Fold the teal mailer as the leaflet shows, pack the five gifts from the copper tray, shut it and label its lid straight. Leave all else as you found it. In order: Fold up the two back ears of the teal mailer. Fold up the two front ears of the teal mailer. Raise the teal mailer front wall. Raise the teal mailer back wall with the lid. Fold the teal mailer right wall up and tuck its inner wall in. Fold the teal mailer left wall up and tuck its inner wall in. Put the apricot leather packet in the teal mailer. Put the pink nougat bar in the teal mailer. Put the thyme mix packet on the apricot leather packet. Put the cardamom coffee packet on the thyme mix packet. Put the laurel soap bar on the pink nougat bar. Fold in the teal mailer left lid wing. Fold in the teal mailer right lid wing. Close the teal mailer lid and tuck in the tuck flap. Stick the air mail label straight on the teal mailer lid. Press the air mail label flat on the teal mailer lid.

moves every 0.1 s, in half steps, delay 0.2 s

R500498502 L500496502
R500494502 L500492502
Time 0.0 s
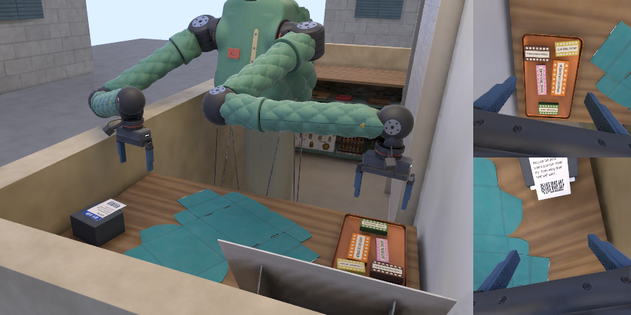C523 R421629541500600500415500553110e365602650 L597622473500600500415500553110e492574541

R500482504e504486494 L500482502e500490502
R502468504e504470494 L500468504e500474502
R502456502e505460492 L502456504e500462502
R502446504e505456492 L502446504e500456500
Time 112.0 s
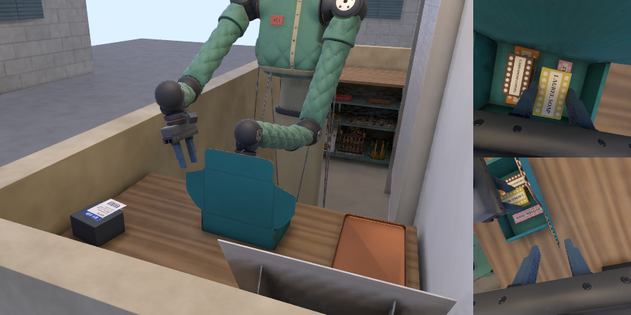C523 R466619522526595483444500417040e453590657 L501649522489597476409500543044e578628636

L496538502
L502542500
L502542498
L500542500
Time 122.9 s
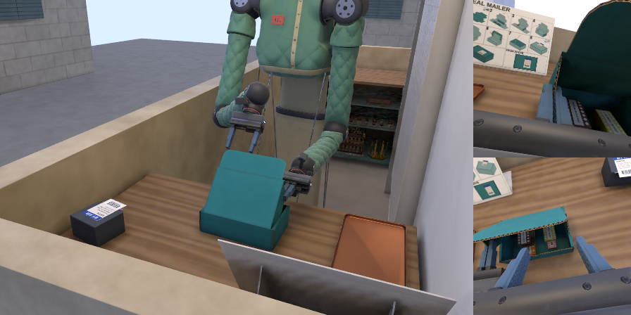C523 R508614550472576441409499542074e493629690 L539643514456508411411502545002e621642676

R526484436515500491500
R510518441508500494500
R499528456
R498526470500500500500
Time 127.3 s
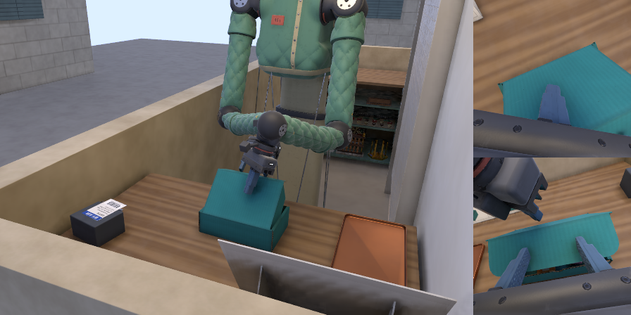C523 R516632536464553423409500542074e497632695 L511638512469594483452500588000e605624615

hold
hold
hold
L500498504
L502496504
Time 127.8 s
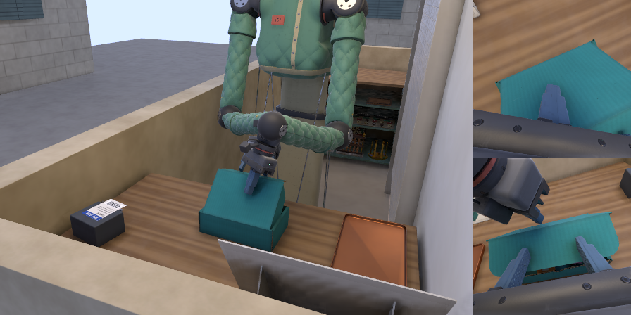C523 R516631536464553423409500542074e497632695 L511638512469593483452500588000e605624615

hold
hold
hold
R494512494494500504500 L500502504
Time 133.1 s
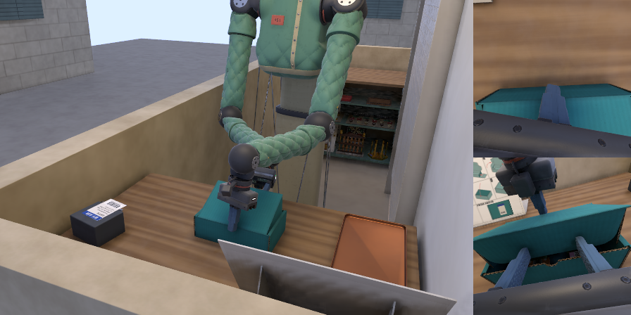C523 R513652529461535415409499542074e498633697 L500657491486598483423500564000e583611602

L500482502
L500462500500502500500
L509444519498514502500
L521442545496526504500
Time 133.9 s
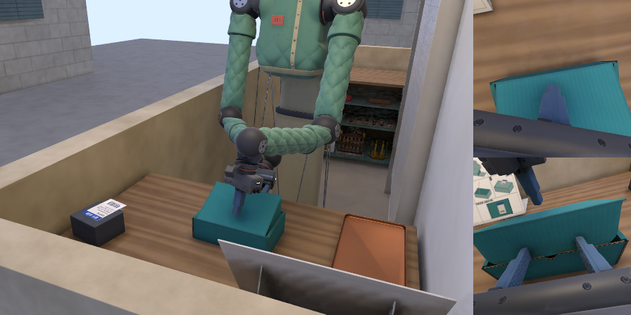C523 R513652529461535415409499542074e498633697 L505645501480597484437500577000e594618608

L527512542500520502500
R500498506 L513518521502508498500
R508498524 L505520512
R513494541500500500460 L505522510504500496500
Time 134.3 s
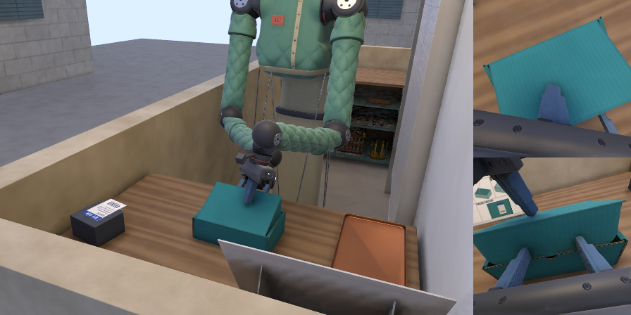C523 R513652529461535415409499542074e498633698 L511645511475596486451500587000e603623614

R500482556500500500460 L505522510504500494500
R474472562498500498460e467508544 L505522510504500494500
R454470557496502496468e457504543 L505524510
R441472544495504492500e462502534 L505524508502500496500
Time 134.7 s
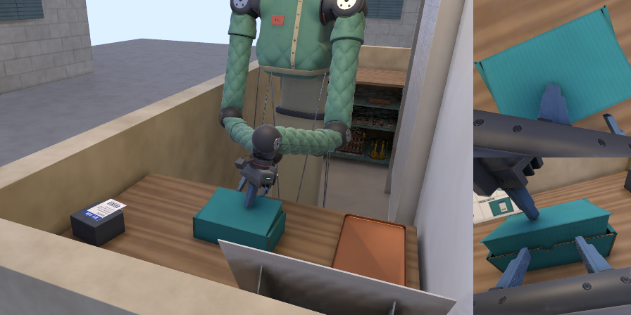C523 R513650538461536415409500542053e495635708 L512650513478597488452500588000e604624614

R434478534491508481500e474502532 L504522504502500496500
R430480529486512473500e482504529 L502518502502500496500
R427480523486512469500 L502514502
R423482521486512467500 L502512502
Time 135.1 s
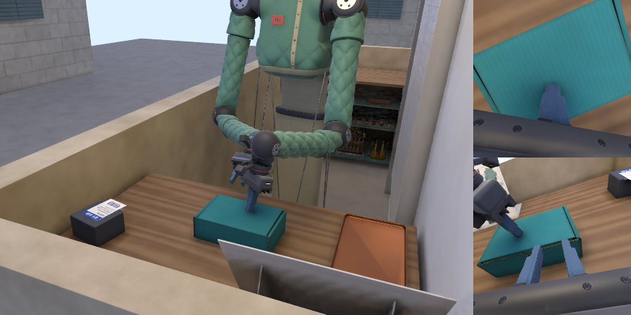C523 R500645547461535415412512545032e489636717 L513655513481598490452500587000e604624615

R425484517484514469500
R425488513484514469500e493500512
R424492507484512469500e488498505
R422492503484512469500e492498499 L500508502
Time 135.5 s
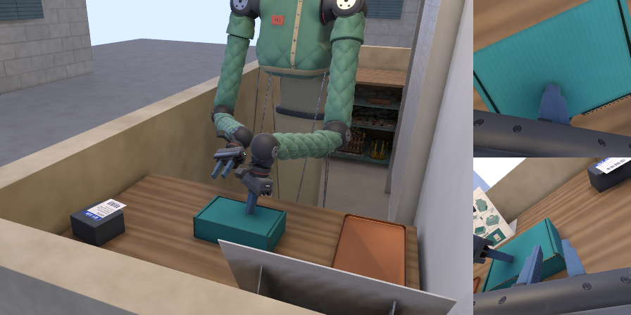C523 R484642551461535415423538551032e488637723 L513656513481598490452500588000e604624615

R422496499486514469500e496498492
R422498495486514469500e495496484
R423498491484514469500e495496480
R423498491484512469500e493496478
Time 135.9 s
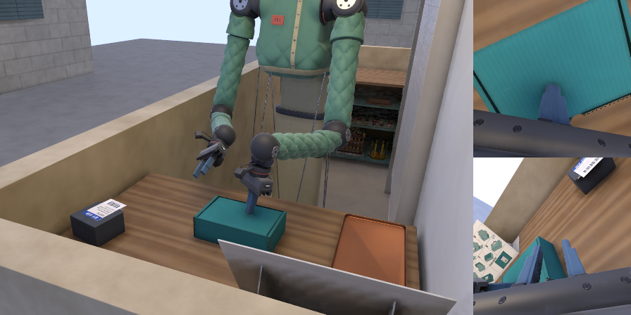C523 R467641551461535415439560552032e487637723 L513656513481598490452500587000e604624615

R423498493486512469500e491494479
R423498493486512469500e490492477
R423498493484514467500e488492473
R425498493484514469500
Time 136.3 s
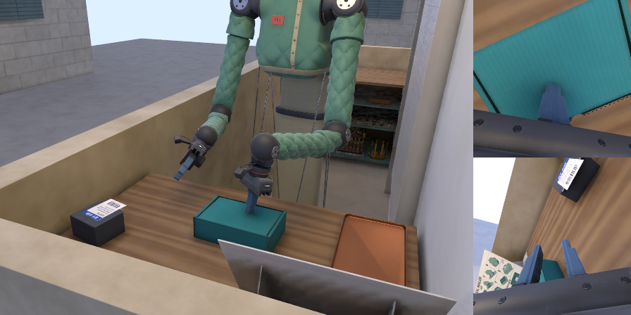C523 R449641548462535414461578549032e485636720 L513656513482598490452500587000e604624615

R423498493486514469500
R423498493486512469500
R425500493486512469500
R425502491486512469500
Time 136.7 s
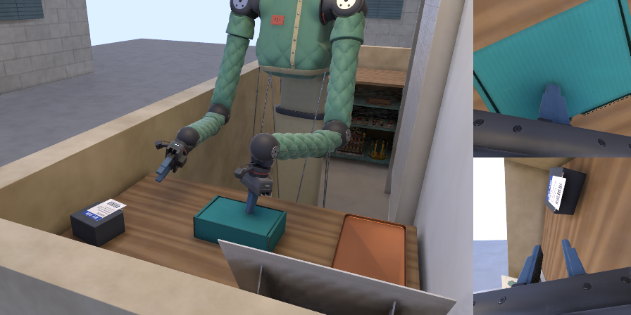C523 R433642546462534414487590542032e482635716 L513656513482598490452500587000e604624615

R429506484484512469500e479484459
R432516478486514471500e481482451
R452526471491508481500e483480447
R470532468495504490500e485480449
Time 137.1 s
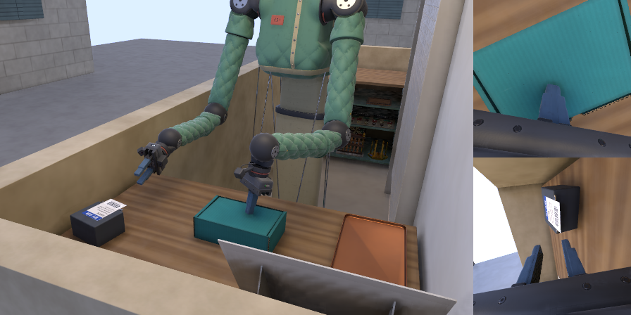C523 R416644543462534414512594531032e479632709 L513656513482598490452500587000e604624615

R482530471e489482455
R491522479
R495512490
hold
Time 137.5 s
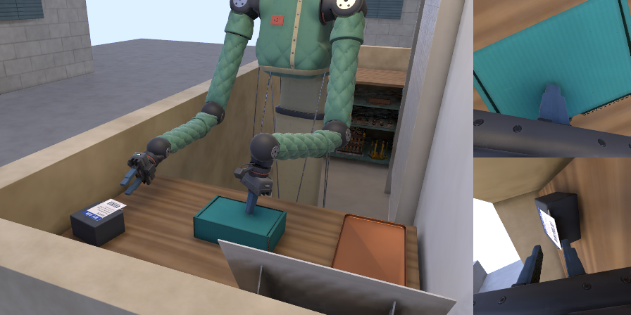C523 R410651536462534414520594528032e477629701 L513656513482598490452500587000e604624615

hold
hold
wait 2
R497502490 L506488500500502500516
R492506476 L512468495500504500500
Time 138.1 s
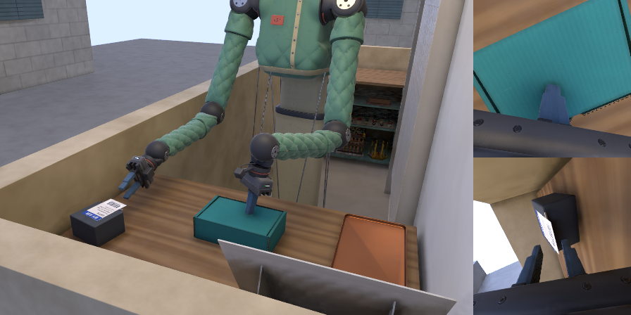C523 R409652535462534414520594528032e477629701 L513656513482598490452500587000e604624615

R488508465 L522450475500506500500
R487510461 L533446456500510500500
R490508467 L540460439500510502500
R492504476 L542474429500510502500
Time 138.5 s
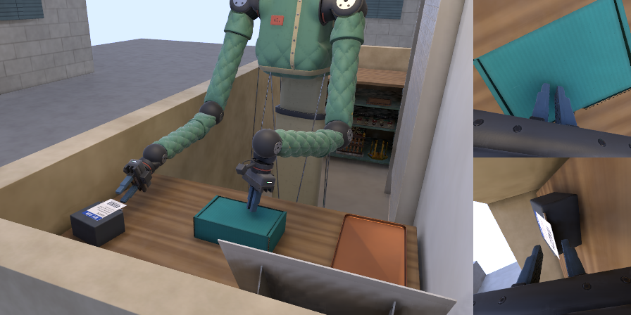C523 R407654529462534414519594528032e475625693 L517649509482598491455500589016e606621609

R495492492 L541484427500510500500
R500486500500500500468 L540482429498510500500
R500488504 L533486446498508500500
L522490465500506500500
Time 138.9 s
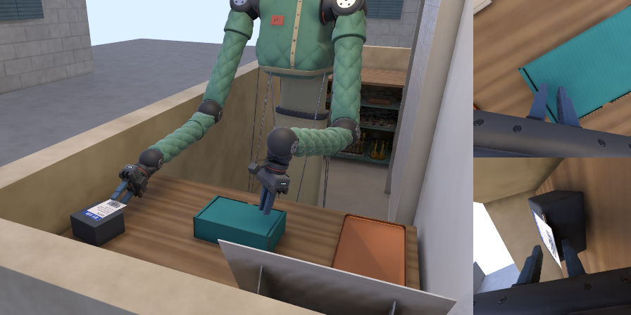C523 R405655525461534414519594528032e475624689 L525645493480598492462500593016e610614598

L511492483
R498496502
R500486502
R500470504
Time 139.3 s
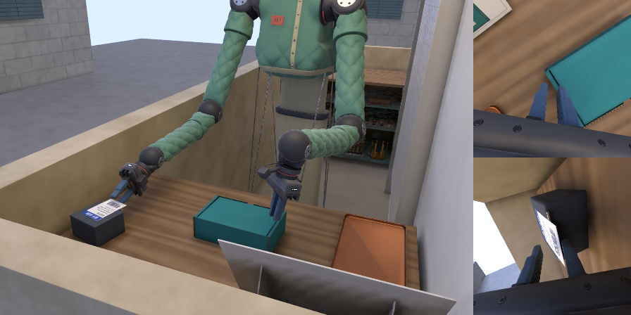C523 R405654525461534414519594528032e475624690 L530643486480598493466499594016e610611594

R500450504e481488491
R500432502
R514422501
R536424498500498500500
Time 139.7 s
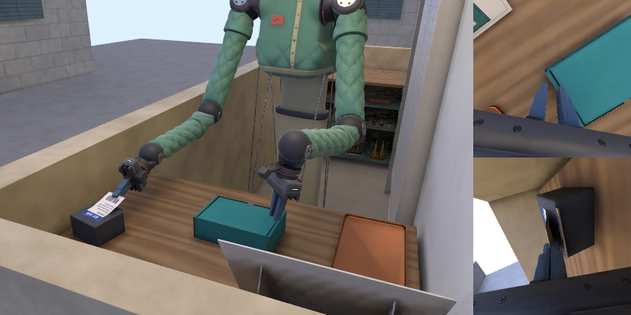C523 R405646525461534414519594528000e473623691 L530643486480598493466500594016e610611595

R566446494504496498500
R592476494506494496500e533506486
R602494494506494496500e539508487
R602498492506494498500e543506483
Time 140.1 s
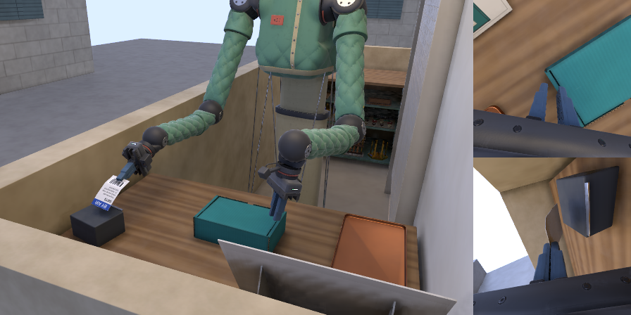C523 R416634524464536414520593531000e479626691 L530643486480598493466500594016e610611595

R602500494508494496500e543504483
R602498494508492496500
R600498494508492495500
R604500493508492495500
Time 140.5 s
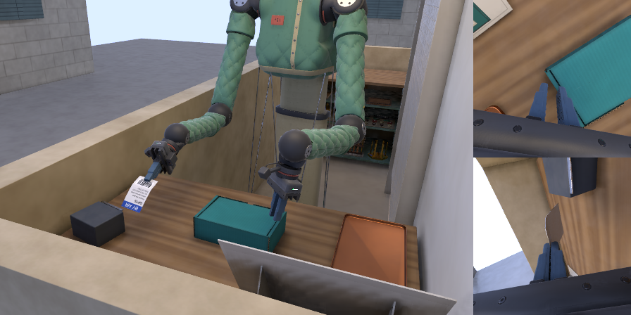C523 R439634522469542415521591537000e489628690 L530643486480598493466500594016e610611595

R600498494506494496500e543498479
R604498491506494496500e541496479
R602500494508492495500
R602498494508492495500e539496477
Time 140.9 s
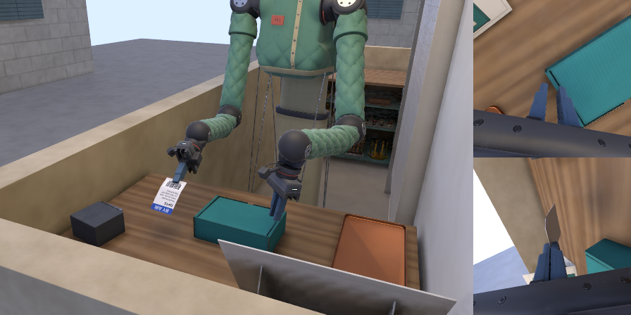C523 R461634520475547416522588543000e501629689 L530643486480598493466500594016e610611595

R602498494506494496500e515494481
R598498494e509494483
R594498494e503492482
R584500495e503492482
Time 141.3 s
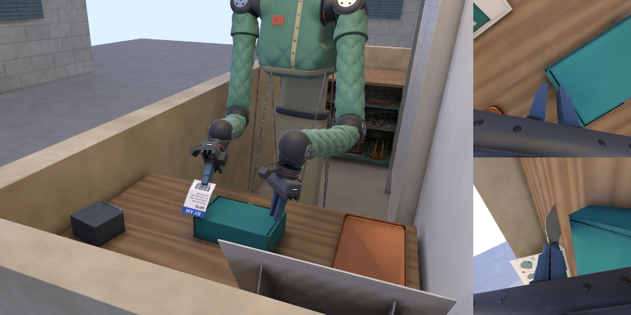C523 R484634518480552417522585548000e507630688 L530643486480598493466500594016e610611594

R566498496e495490480
R550498499e485490481
R526496500e483490483
Re491492485
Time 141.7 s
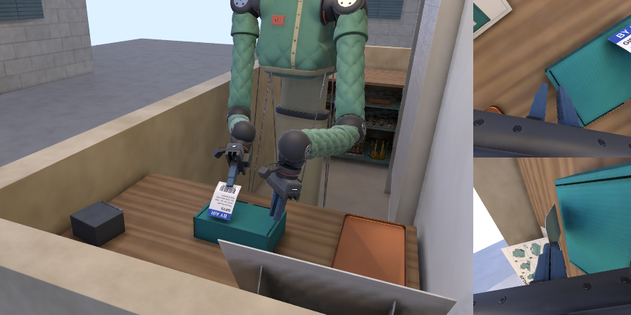C523 R501635516480552417522585548000e507629687 L530643486480598493466500594016e610611594

hold
hold
hold
hold
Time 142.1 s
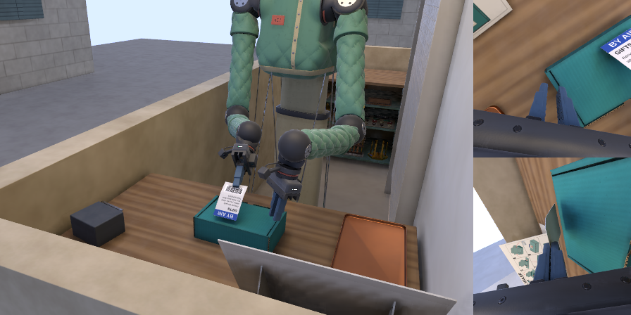C523 R503635516480552417522585548000e506629686 L530643486480598493466500594016e610611595

R498496506
L500496504
hold
hold
hold
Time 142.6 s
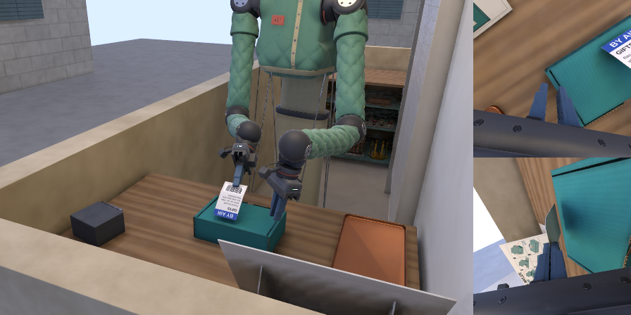C523 R503635516480552417522585548000e506629687 L530643486480598493466500594016e610611595

R501510508 L483496511
R503524514 L463496522
R503536520500498500500 L446496534
R506542524 L434494538e448500509
R506548526 L428496541
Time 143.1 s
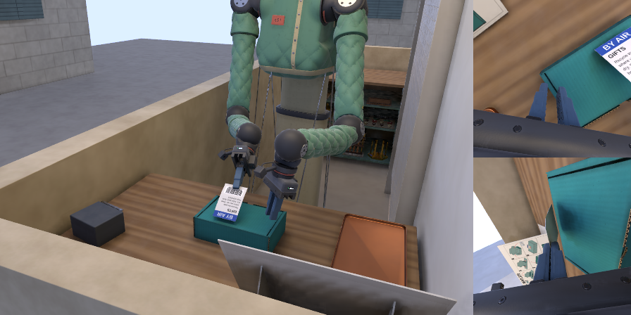C523 R503639518480552417522585548000e507630690 L525643489480598493466500594016e607612596

R507546522e501504510 L430498541500498500500
R507538518500498500500e496500504 L432504540
R505526514e498500500 L433512542
R503512510 L439526542
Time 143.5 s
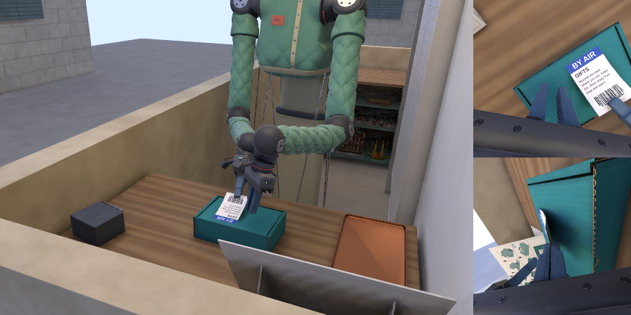C523 R504649522481552417522585548000e508633695 L510643497480598493465500594016e597613600

L448536537
L469536524
L493530510
L500522504
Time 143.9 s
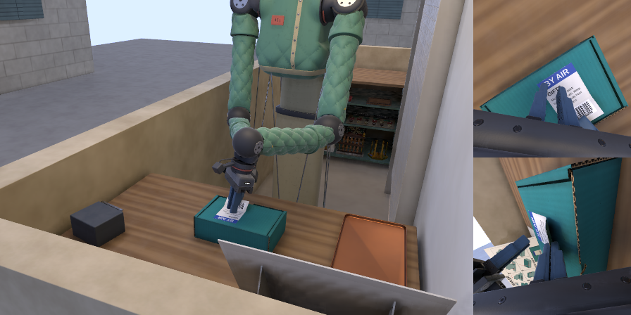C523 R505652523482552417521585548000e508633696 L497650505480598493465500594016e591614604

L500516502
L500508502
R500498502500500500514 L500504502
R498496502500500500512
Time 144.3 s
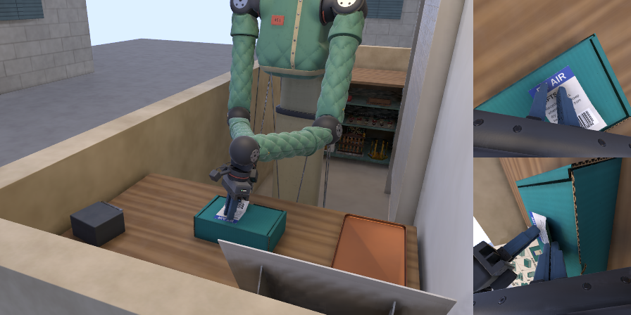C523 R505652523481552417521585548000e508633696 L497655505480598493465500594016e591615605

R498490502
hold
R503494508
R510494523
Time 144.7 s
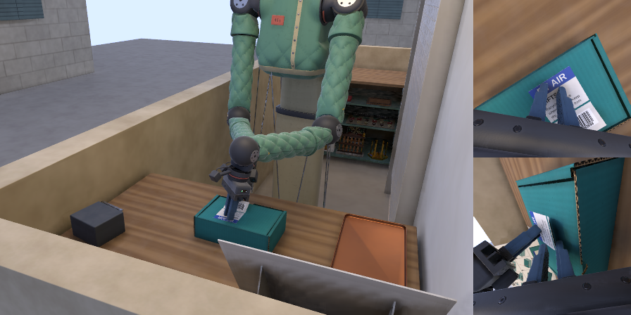C523 R505652523482552417521585548012e508633695 L497655505480598493465500594016e591615604

R517494541 L500500502
R524492565e507516548 L500490506
R527488584e506520566 L505478514
R508480592e496518570 L514476535
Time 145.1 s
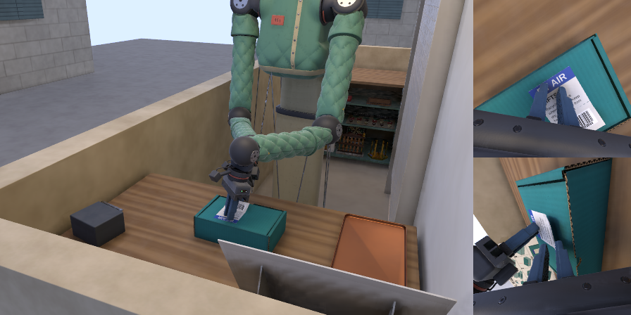C523 R508651529482552417521585549012e510636703 L497655506480598493465500594016e591615605

R484474589500500500540e478514568 L521488553
R459470585500500500540e460508563 L517508543
R443470576500500500540e448504557 L507522520
R434472568500500500540e443502552 L500518506
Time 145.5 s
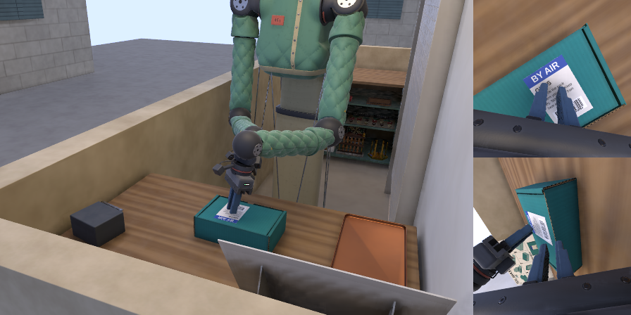C523 R508647549482552417521585549012e507640721 L500653513480598493465500594016e596620610

R436472566500500500520e443500550
R442472564e447496549 L500488504
R448472557e453494543 L503476512
R461476547e462494530 L514476533
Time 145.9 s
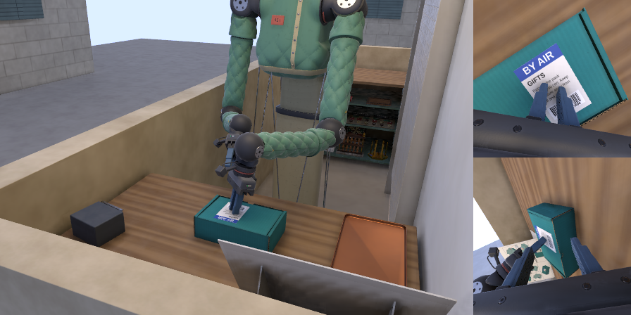C523 R494641564482553417521585549060e495640734 L501655514480598493465500594016e597620611

R470482536e469496522 L523490553
R485490521e482498507 L519510541
Re492498495 L509520519
L502518506
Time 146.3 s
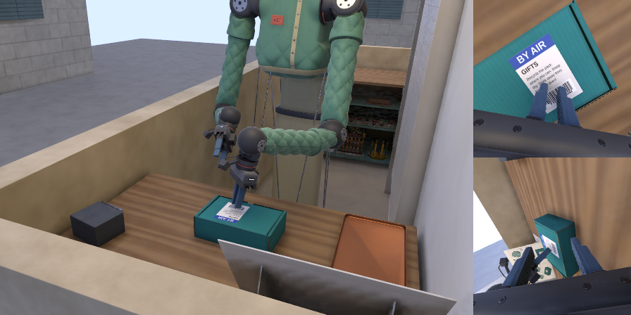C523 R486637573482552417521585549060e489639741 L504653522480598493465500594016e601624616

L500506500
L500478500
L502454502500500500540
L510428495498500500540
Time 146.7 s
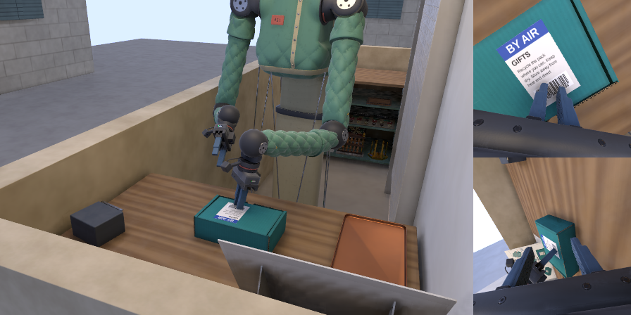C523 R486637573482553417521585549060e489639741 L505656523480598493465500594016e602624617

R500496504 L523414486498500500540
L539418476500500500521
L552426467
L560436460
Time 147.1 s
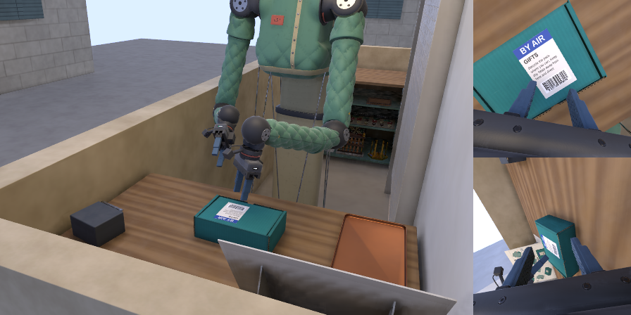C523 R486637573482552417521585549060e489639741 L508640520480598492465501594061e604622612

L559440458e514478463
L548452469
L533466480
L515482491
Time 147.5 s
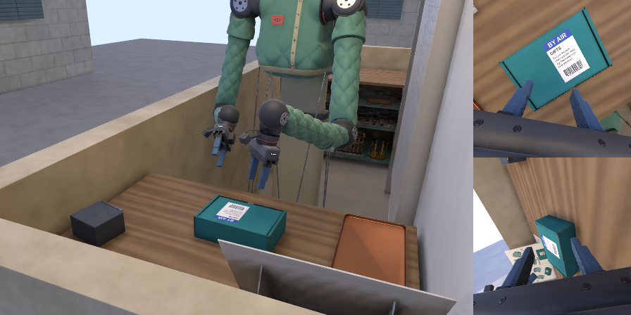C523 R486637573482553417521585549060e489639741 L520627512480598492465500594060e608619605

hold
hold
hold
hold
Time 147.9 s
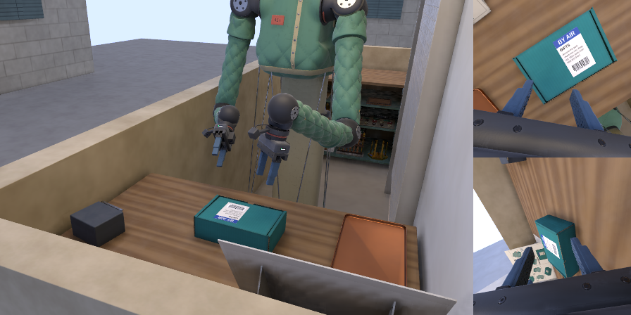C523 R486637573482552417521585549060e489639741 L523624509480598492465500594060e609618604

hold
hold
hold
hold
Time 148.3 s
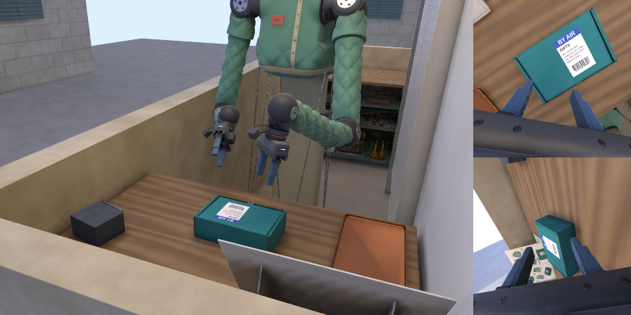C523 R486637573482552417521585549060e489639741 L523624509480598492465500594060e609618604

hold
hold
hold
hold
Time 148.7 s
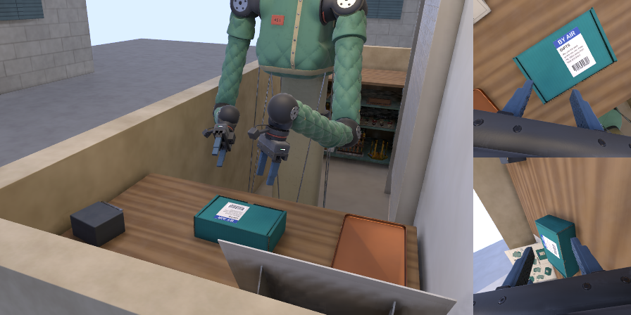C523 R486637573482552417521585549060e489639741 L523624509480598492465500594060e609618604

done
